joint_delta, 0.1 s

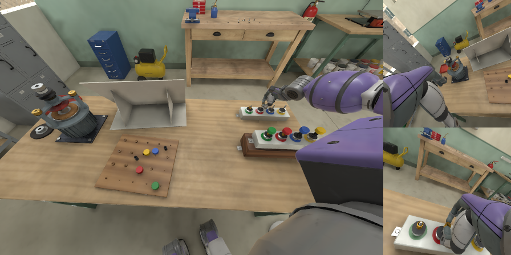R joints 55 85 -60 80 60 -29 60, 457 -591 88, 11 12 -99, 75 -66 0, 3, tips 17 33 107, 18 58 109, 7 45 64, -10 42 57. L joints 81 116 -31 128 106 -69 23, 339 382 429, 0 0 -100, -100 0 0, 96, tips 15 12 123, 21 -106 124, 4 -106 125, -12 -107 122. Torso joints 450. Base. Head -24 53. Camera 146 -30 567, 55 -25 -80, -41 -91 0

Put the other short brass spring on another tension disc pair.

R498497499497497503502497t500502499i501493496m500500501r500500500 B500500500 E499500
